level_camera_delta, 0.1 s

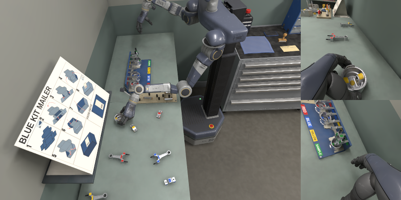R -113 832 1476, 22 97 14, -81 26 -53, 96, tips 15 -12 123, 21 106 124, 4 106 125, -13 107 122, -28 104 102. L -299 1041 721, -67 75 -4, -6 0 100, 62, tips 15 -9 125, 24 -86 125, 6 -86 125, -10 -40 64, -21 -39 57. Base. Camera 1074, -7 77 64, 100 9 0

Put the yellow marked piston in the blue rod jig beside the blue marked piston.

R500500500 L500500500500500500485t502470495i499516499m500516497r500500496l501499498 B500500500
